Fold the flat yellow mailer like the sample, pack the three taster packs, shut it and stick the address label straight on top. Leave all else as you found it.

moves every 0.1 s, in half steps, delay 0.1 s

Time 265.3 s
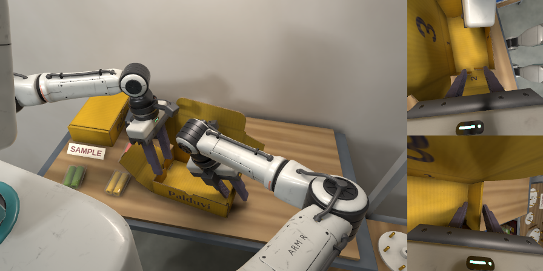C545 R531672363545589504583460461046e556600311 L479661380519598489465496406052e393603378

Le513556483
Le511554481
Le510540485
hold
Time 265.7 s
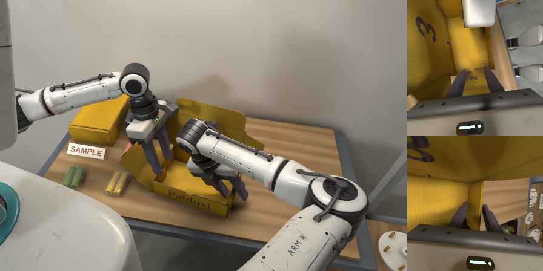C545 R531672363545589504583460461046e556600311 L479661380519598489465496406052e395614375

hold
R495498502508498520480 L499518502499500502500
R490492505518492537474 L499524502
R496492511534484528500
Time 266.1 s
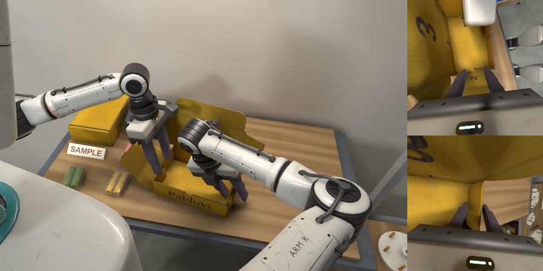C545 R530671363539592506586466461046e558600309 L479661380519598489465496406051e396616375

R502496518550482510473
R503498514555486497500e539510425
R502496505552490487481
R503498499549494484500
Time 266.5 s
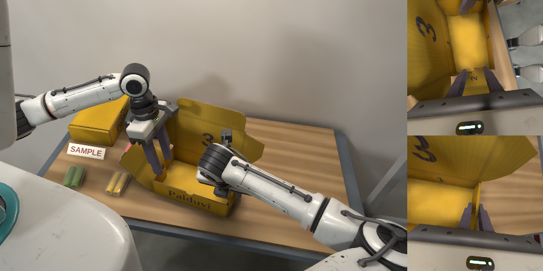C545 R530670365526587541593488465019e570601291 L480661380519598489465496406051e396616375

R501500496542496484500
R503504499526498488500
R504508501 L497524501
L497524501499498504500
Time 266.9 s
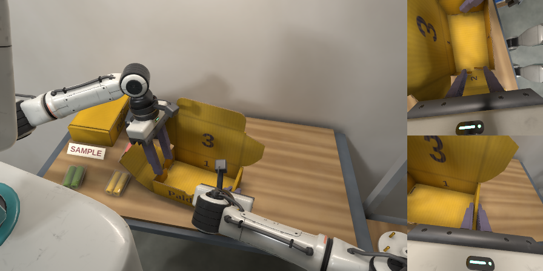C545 R529669365529569566594493466011e572607282 L480661380519598489465496407051e396616375

L497520501497494503500
R505506504499502491500 L497496501491472501500
L501468498485450501500
R504506501 L513458488481440499500
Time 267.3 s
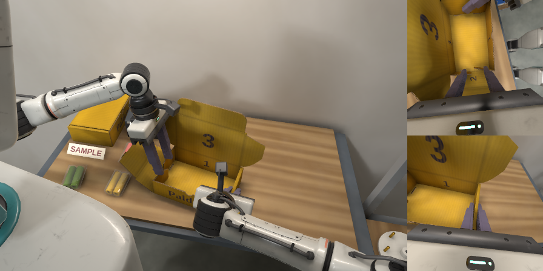C545 R529669365529568567594493466011e572607281 L480660380520597488473494404052e396616374

L534460472480438497500
L546478464482438497500
L552490464482440497500
L558496470482440496500
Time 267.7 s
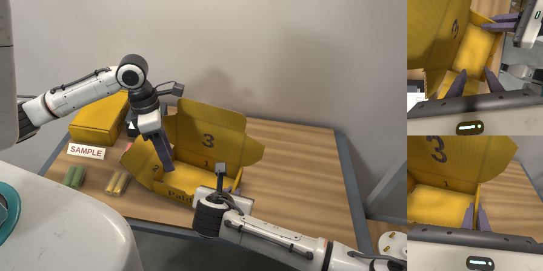C545 R529669365529568567594493466011e572607281 L486653375528595485519480404053e399617374

L561498480482438496460
L565498486480438497460
L565500492480440497460
L565500497482440496500
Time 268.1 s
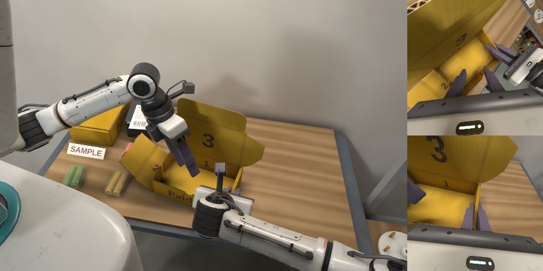C545 R529669365529568567594493466011e572607281 L500652370537592487559467427053e407621370

L566500499484442496460
L566498499489458496474
L566500501493476497500
L565502503496488499500
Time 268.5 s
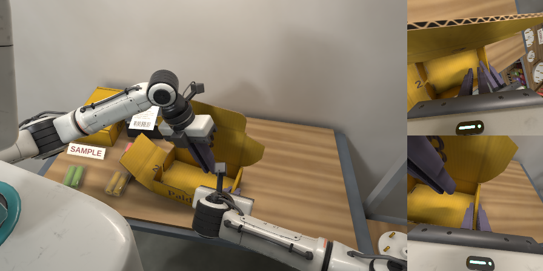C545 R529669365529568567594493466011e572607281 L514652369543590493581458460013e417622366

L563506502
L553518501
L540528500
L521522501
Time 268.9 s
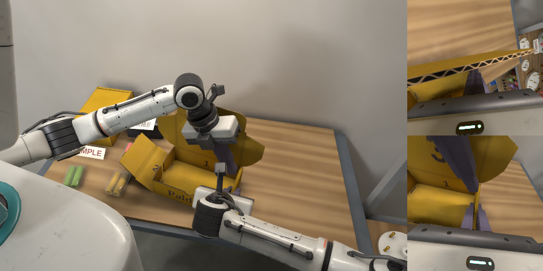C545 R529669365529568567594493466011e572607281 L528653370543590493583457465000e429617362

hold
L500502500
hold
hold
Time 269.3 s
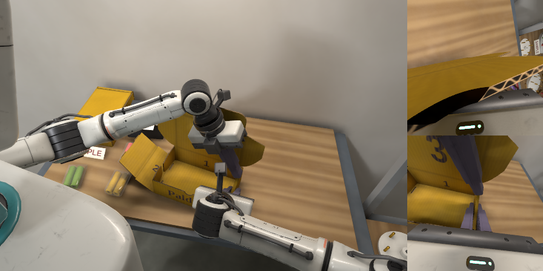C545 R529669365529568567594493466011e572607281 L531656370544590493583457465000e431618360

hold
L497506497500502500500
L496514494501506498500
L497518497
L498518499
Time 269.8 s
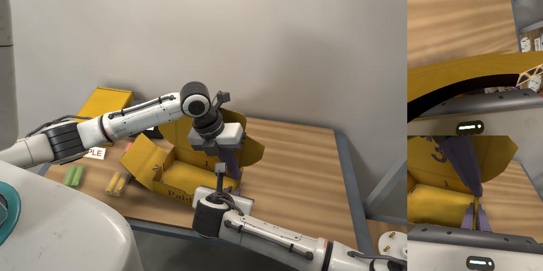C545 R529669365529568567594493466011e572607281 L530658369544589493582456463000e430619360

R504508501 L500518500
R504510501496504494500 L500524500
R504512500496506494500 L500530500
R503512499 L500534500
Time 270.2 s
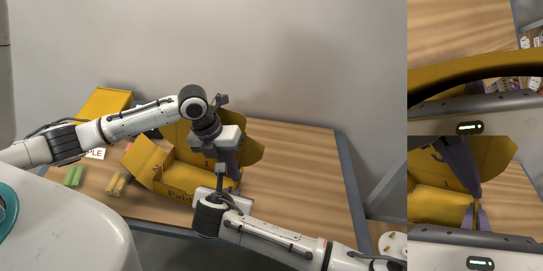C545 R529669365530568567594493466011e572607282 L530658369546589493581455462000e429620360

R503514499 L502540501
R501516498498504493500 L502546501
hold
hold
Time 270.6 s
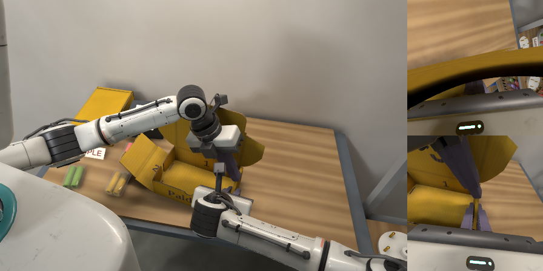C545 R529669365531567567593492464012e572608282 L530659369547588492581454462000e429621360

hold
hold
R502508501493502495513
R502506501
R502504501
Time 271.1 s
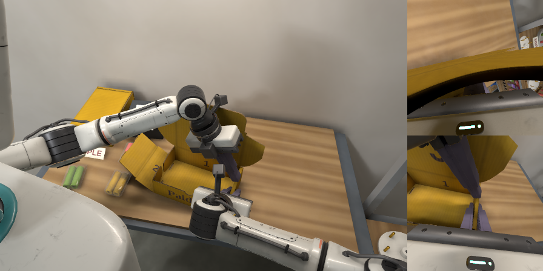C545 R529670365532567567593492464011e571608282 L530659369546588492581454462000e429621360

hold
hold
hold
hold
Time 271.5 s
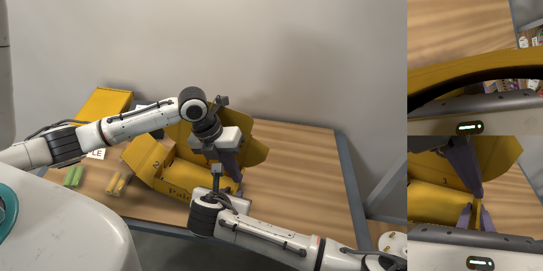C545 R529670365533568566593490464025e571609284 L531659368547588492580454462000e429621360

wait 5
R503504503
hold
hold
L492528504
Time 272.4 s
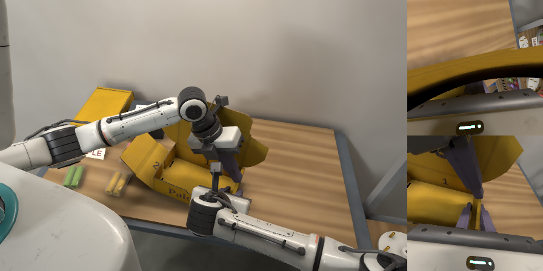C545 R529670365534568565592489463025e571609284 L531659368547588492580453462000e429621360

L487516506
L492508504e498492506
L492494504
L465464513
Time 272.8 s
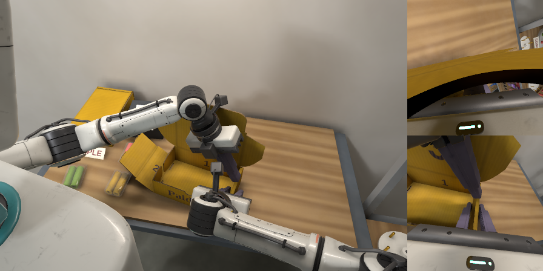C545 R530670365534568565592489464025e571609284 L530659369546589492581455463000e428620361

L438438522497500501500
L413446532496500500500
R500500500497502503504 L399468535494500500500
R501500498481502512500 L391482536494500500500
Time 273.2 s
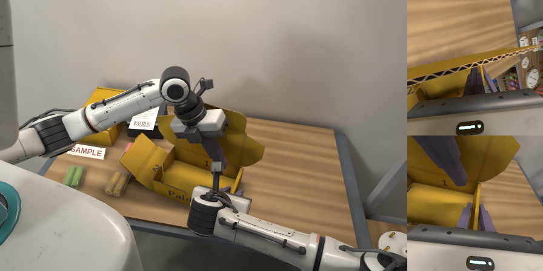C545 R530670365534568565593489464025e571609284 L517649373545589491582455464000e419619366

R500500496464502521500e504460512 L389486535496502500500
R496498494456502526500 L388488537496502500500
R494498493453502529500 L388492537494500500500
R495498492453504529500 L389498535494500500500
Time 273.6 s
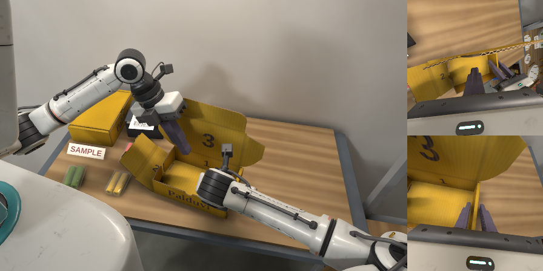C545 R530670364524585547593494464029e572602286 L493646381546588488581453465000e399623371

R495498492458504527479 L389506535494502500500
R494498493474502518500 L389516535
L389524533496500500500
L393528530494500500500e411502480
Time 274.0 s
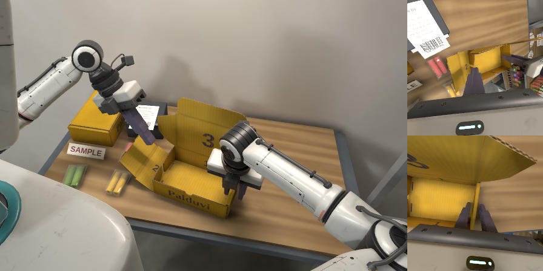C545 R529669363508598520593500463029e570598291 L468647389547587485580451466000e379626370

L400526529
R500502500 L439516520497500501500
L481506506
hold
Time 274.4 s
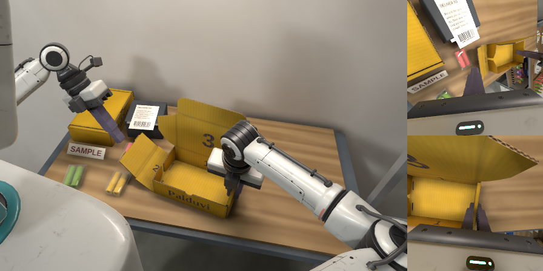C545 R528669363507598519593500463009e570598291 L448651394547586482580449468000e363626365

hold
hold
hold
L502548501
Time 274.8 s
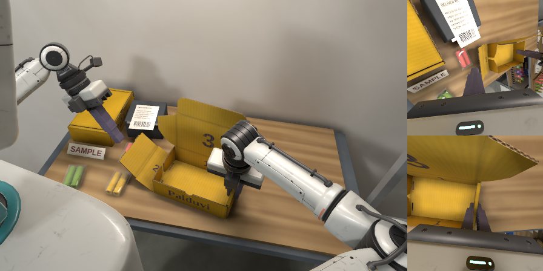C545 R528669363507598519593500463009e570598291 L448652394547587482580450468000e363626365

L509584499
L531546490508500496500
L553486479518500492530
L558468477521500482500
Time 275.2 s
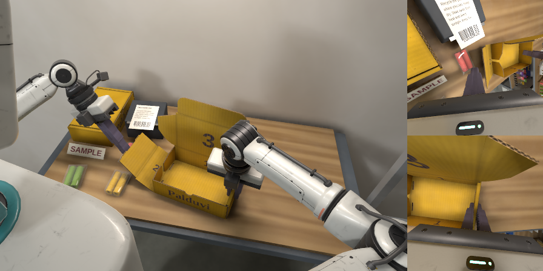C545 R528669363508598519593500463009e570598291 L453661393548586486579450466000e363630363

L552476481520502475540
L545492487511504476540
L541504488500504483540
L545508483495502490523
